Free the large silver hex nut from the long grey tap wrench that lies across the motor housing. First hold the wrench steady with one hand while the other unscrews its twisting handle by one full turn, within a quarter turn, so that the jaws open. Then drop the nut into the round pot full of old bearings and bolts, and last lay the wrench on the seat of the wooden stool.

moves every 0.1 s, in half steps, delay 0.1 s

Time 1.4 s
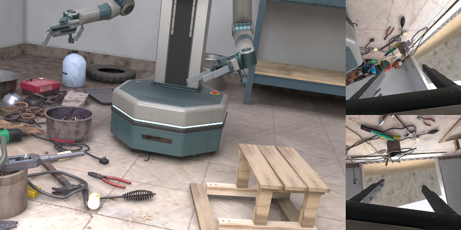C517 R389571695504526404596471497128e440533822 L533590661418535455535468412128e593546773

hold
R500498500 L500498500
Re498504504 Le502506502
Re495508508 Le504512502
Re491512511 Le506520504
Re489516515 Le506528504
Re487520517 Le507534507
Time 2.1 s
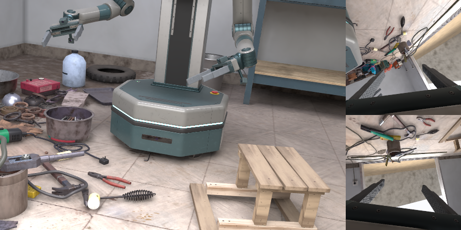C517 R389571695504526404596471497128e440534823 L533590661418535455535468412128e593547774

Re484526519 Le509540507
Re482528521 Le509544507
R500496500e480528522 Le509548507
Re478530522 L500498500e510550505
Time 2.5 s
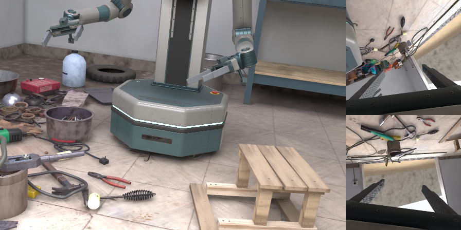C517 R389571695504526404596471497128e437537826 L533590661418535455535468412128e595553775

Re478530522 Le510552505
Re476530522 Le510552503
R502498498e476528520 Le508552501
Re478526518 Le508548501
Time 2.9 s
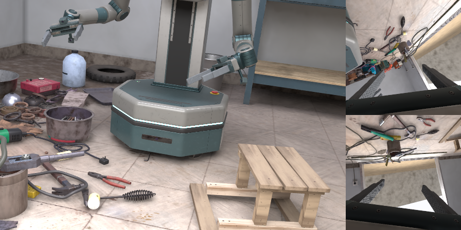C517 R389570695504526404596471497128e433542829 L533590661418535455535468412128e596561775

R502500498e481524515 Le506544498
Re485522511 Le506538498
Re489518509 L500502500e504530498
R500500500 Le504522498
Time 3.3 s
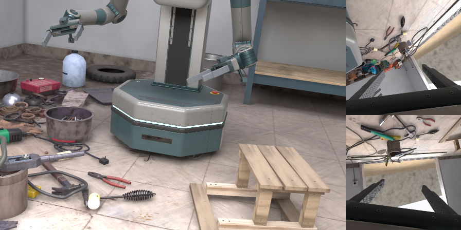C517 R389571695504526404596471497128e430546832 L533590661418535455535468412128e597568776

hold
hold
hold
hold
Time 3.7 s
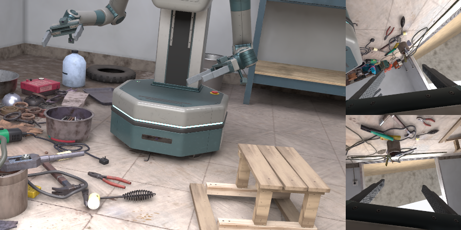C517 R389571695504526404596471497128e429547833 L533590661418535455535468412128e598571775

R505502482503494508500 L503488484500504494500
R509504461509486519496 L507474468503510486494
R516508431515474533500 L512454445504518474500
R522512407521466544495 L516440427507524464492
R525516394524460550500 L521428413507526458500
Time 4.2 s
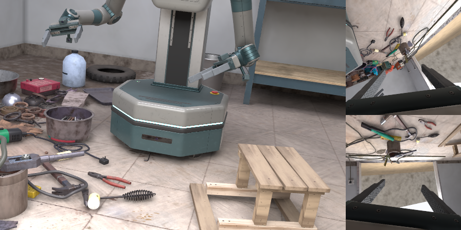C517 R391571690508530405598479502124e421547830 L533587657418540459529467410122e602573767

R525516388526456554497 L526422406508528454494e583506244
R521516389528456556500 L528422406508528452500e572482233
R519516393528458556500 L530420406506528454500
R516514397526460554496 L529422408508528454495
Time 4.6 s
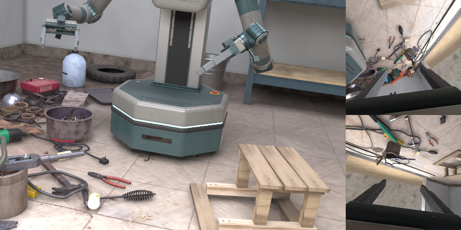C517 R395574672519546413597506524117e397547814 L536575643425560473507467406110e615575730

R516514399524462552500 L529422410508528456500
R516512403524462550497e389468339 L529422412508526456495
R514510405524462550500e403466336 L529422416505526458500
R511510409524462548500e435486334 L529422418505526460500
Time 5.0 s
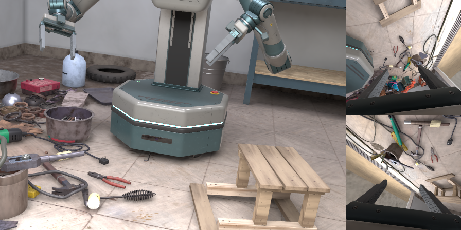C517 R398577655521563425584528546110e379546790 L540564629439578487484472405100e621564690

R509510410522464548497e477520334 L529424420505526460495
R511510411522464546500e512544330 L527424420505526462500e480380350
R511508409522462548500e534552326 L527424418505526460500e497356363
R514506405522460548496e545544321 L529422418505524460496e510334376
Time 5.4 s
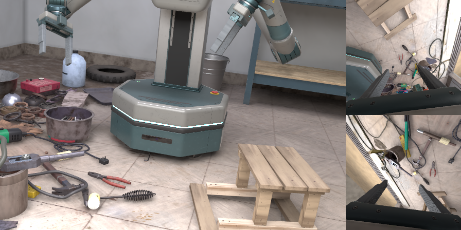C517 R399579641516577438564540566107e372547764 L545552615457590497465481408095e618547663

R515506395524458552500e541518313 L529424420505524462500e513324391
R515508387526456556497 L528426424505522464500e505328408
R514508379529454561500 L525438436504518470500e499354432
R512508375529452565497 L522450450502514478500e494388451
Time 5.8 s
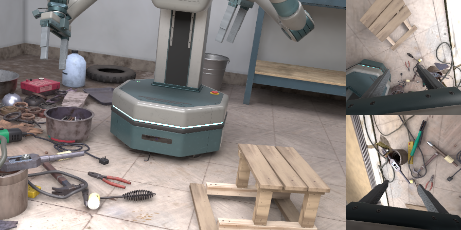C517 R401581624506587451534544583100e378551735 L549540602478597505450493414091e619520644

R510504370529450565500 L515468469501508486500e496432474
R510502370529450567496
R511502368529450567500
R511502368529450565500
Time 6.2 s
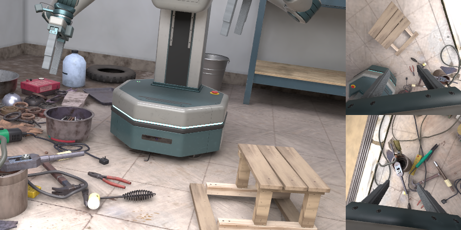C517 R403583604485593465495535594093e385544704 L552534596489599508444500417091e618506637

R510500376527452560500 L500498502
R509498390524458554497
R507498412517466543500
R505498436512476531500
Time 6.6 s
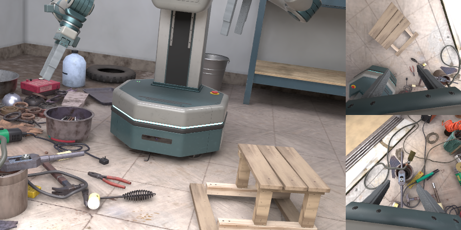C517 R404584583462589473462512592090e399533680 L552534595489599508444500417091e618505637

R503498462507484519500
hold
hold
hold
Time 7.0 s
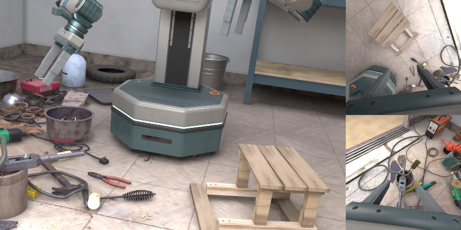C517 R405583575453584474451500587090e407529672 L552534596489599508444500417091e619505637

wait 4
L498496504
hold
hold
hold
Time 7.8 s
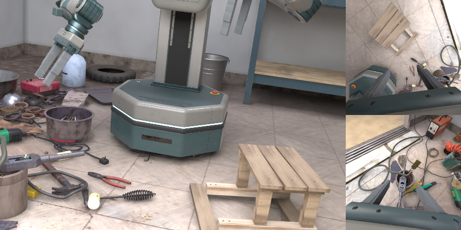C517 R405584575453584473451500587090e407529673 L552534596489599508444500417091e619505637

hold
R500502502 L498500502
R500510502e500506498 L498508502e498510500
R500522502e500518498 L500522502e498524500
R500534502e500534498 L500536502e498538500
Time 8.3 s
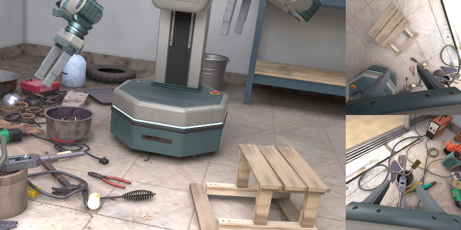C517 R405585575453584473451500587090e407530673 L551535596489599508444500417091e618505637

R500548502e502548498 L500548500e498552500
R500560502e504558498 L500560500e500560502
R500566502e506562498 L500566502e500564502
R500564502e506560498 L500564502e500564502
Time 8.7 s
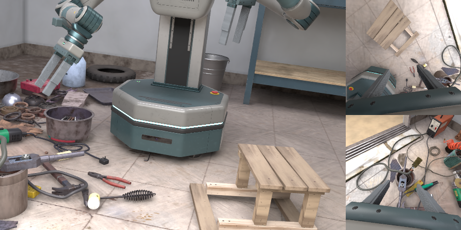C517 R405593575453584473451500587090e406536673 L551543596488599508444500417091e619512637

R500558500e506558498 L500558502e498560500
R500554500e504556498 L500554502e498558500
R500556502e504558498 L500554502e498558500
R500552502e502556498 L500552502e498556500
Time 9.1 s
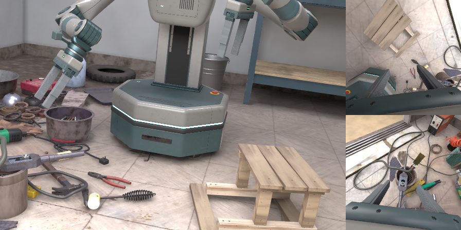C517 R405603575453584473451500587090e407545673 L551553596489599508444500417091e619522638

R500554502e504556498 L500554500e498558500
R500550502e502554498 L498550500e498556500
R500552500e504554498 L498552500e498556500
R500552500e504554498 L498552502e498556500
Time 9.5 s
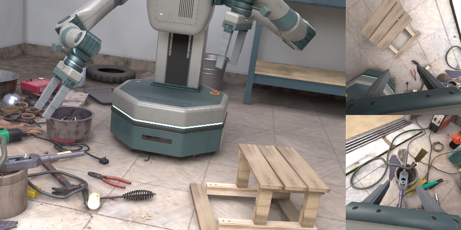C517 R405612575453584473451500587090e407554673 L551562596488599508444500417091e619531638

R500550500e504554498 L500550502e498554500
R500552502e504554498 L500552502e498556500
R500550502e502554498 L500550502e498554500
R500552502e502554498 L500552502e498556500
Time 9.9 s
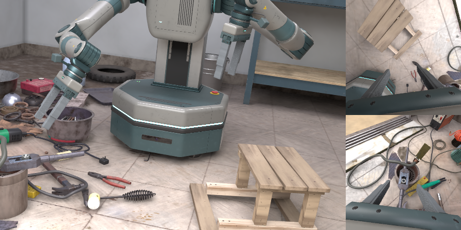C517 R405620575453584473451500587090e407563673 L551570596489599508444500417091e619539638

R500550500e502554498 L500550502e498556500
R500550500e502554498 L500550500e498556500
R500544500e500552498 L500544500e498552498
R500534502e500546498 L500534500e496544496
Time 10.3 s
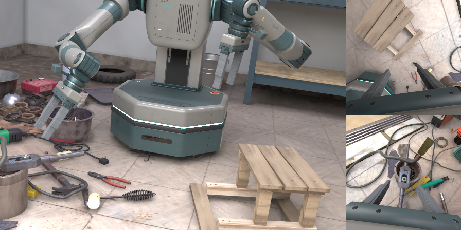C517 R405629575453584473451500587090e407571673 L551579596489599508444500417091e619548638

R500520502e500530498 L500520502
hold
hold
hold
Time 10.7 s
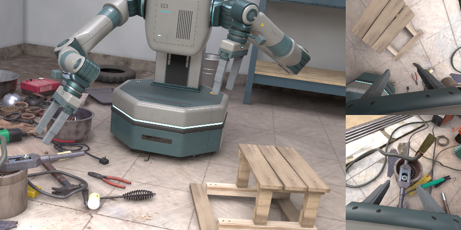C517 R405632575453584473451500587090e406577673 L551582596489599508444500417091e618553637

R490514497
R481528492500502500497
R467548487
R459558483498502498496
R457564483
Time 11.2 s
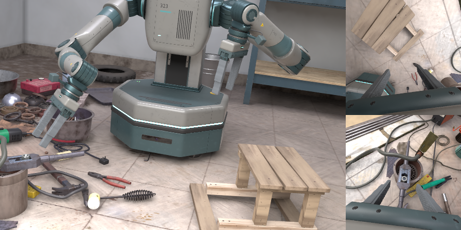C517 R403636574453584474451500587087e407578672 L551582596489599508444500417091e618554637

R459562483
R467556483498500500500
R473550486498500500497
R479542490
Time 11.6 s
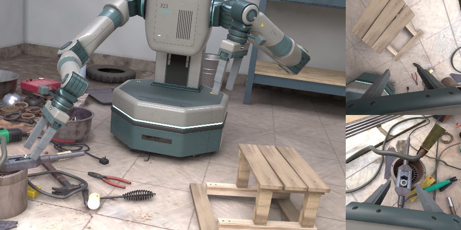C517 R396646571453584474452501588085e410579672 L551582596489599508444500417091e618554637

R485534493
R490522495
hold
hold
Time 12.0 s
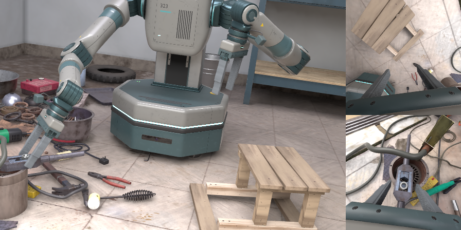C517 R393652570453584473452501588082e413580670 L551582596489599508444500417091e618554637

R500498502500500500460
R500498502500500500460
R500498502500500500460
R500498500500500500490
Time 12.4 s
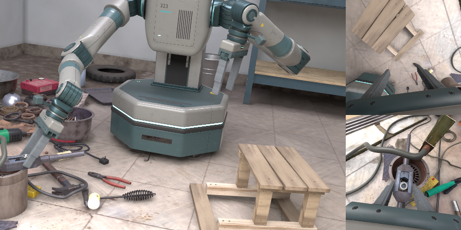C517 R393653570453584473452501588058e413580670 L551582596489599508444500417091e618554637

R500498500500500500490
R500498500500500500490
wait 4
R506482504498500504500
R515468507497500508500
R533456517497498510500
R548446524495496510500e477508514
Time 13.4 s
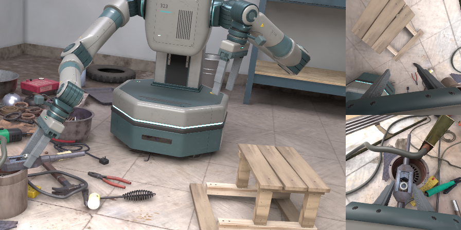C517 R394653570452584474452501588058e413580671 L551583596489599508444500417091e619554637

R575448538495494508500 L500496502
R596464552496492506500
R612474559498490504500
R619480562498488502500
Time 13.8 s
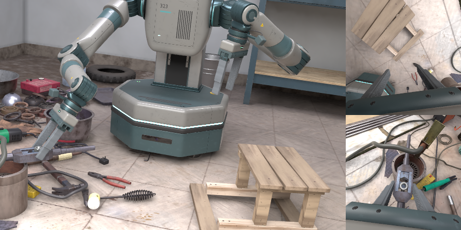C517 R404647576450582471450500587058e409583675 L551582596489599508444500417091e619554637

R621482564500484502500
R621480566498482502500e508532521
R621482566498480502500e511528517
R617480564498480502500e515526513
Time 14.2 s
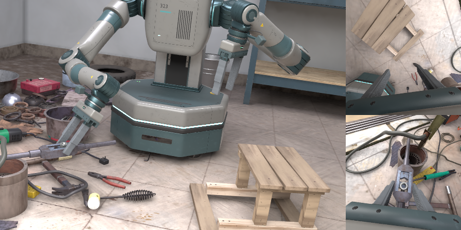C517 R423645586452582467443500582058e409589679 L551582596489599508444500417091e618554637

R606482557498482502500e519524510
R592482548498484502500e522520506
R573484538498488500500e520516504
R556486529498490500500e516512501
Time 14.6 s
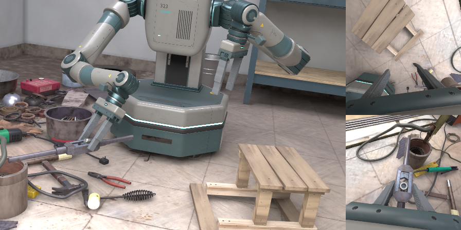C517 R440644595455581463435500576058e411593682 L551583596489599508444500417091e618554637

R533486515e510506499
Re506502498
hold
hold
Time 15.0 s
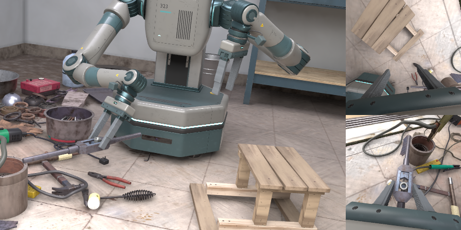C517 R447643599458582461432500574058e413595682 L551583596489599508444500417091e618554637

R502490502498500504500
hold
hold
hold
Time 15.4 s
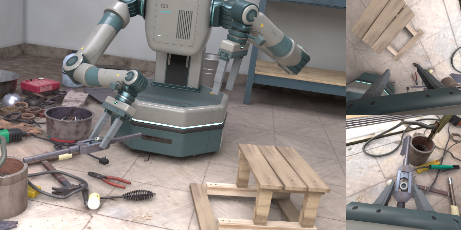C517 R447643599457581461432500574058e413595682 L551583596489599508444500417091e618554637

hold
R500490500
R500488498
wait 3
L500496502
R500482502e500490498 L500488502e498494500
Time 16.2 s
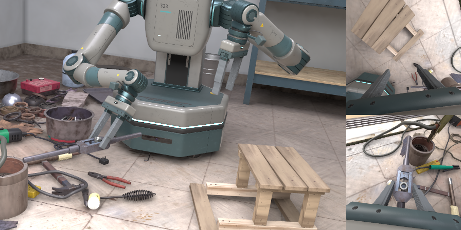C517 R447643598457581461432500574058e413595682 L551583596489599508444500417091e618554637

R500468502e500476498 L500476502e498480500
R500450500e500458498 L500458502e498462500
R502434500e500446498 L500440502e498448498
R502424500e500440496 L500430502e496440498
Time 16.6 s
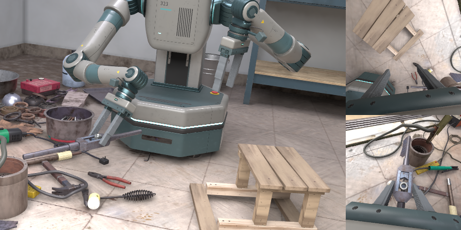C517 R447639598457581461432500574058e413592682 L551579596489599508444500417091e618551637

R502422502e500440496 L500428502e496438498
R500428502e500442498 L498434502e496442498
R500434502e500444500 L500440500e498444500
R500436502e502444500 L500442500e498446500
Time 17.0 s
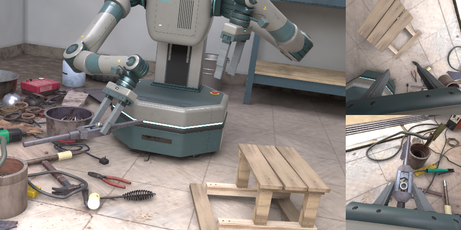C517 R447628599457581461432500573058e413582681 L551568596488599508444500417091e618541637

R500436500e502444500 L500442500e498446500
R500434500e502444498 L500442502e498446500
R500436500e502444498 L500442502e498448500
R502442502e502446500 L500448502e500450502
